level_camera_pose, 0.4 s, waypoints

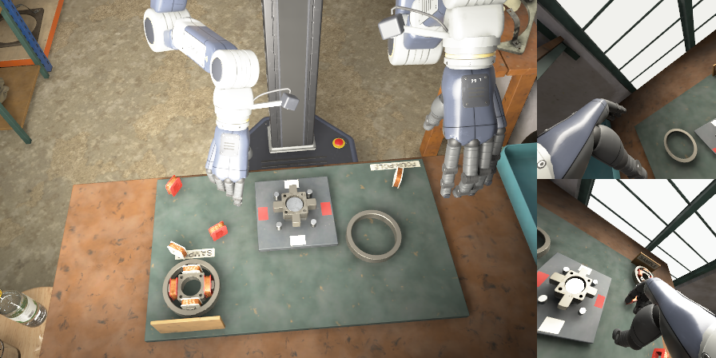R -88 752 447, 0 100 0, -16 0 -99, 33, tips 15 14 125, 15 81 125, 6 43 75, -10 41 66, -21 39 60. L 226 537 364, 0 100 0, -7 0 100, 96, tips 15 12 123, 21 -106 124, 4 -106 125, -13 -107 122, -28 -104 102. Camera 1644, -4 85 52, 100 4 0
R478688362500600500484500401033t500500500i500500500m500500500r500500500l500500500 L557634341500600500493500600096t500500500i500500500m500500500r500500500l500500500

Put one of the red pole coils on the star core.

R456688367500600501465501406018t501512498i501485498m500500497r500500498l500500498
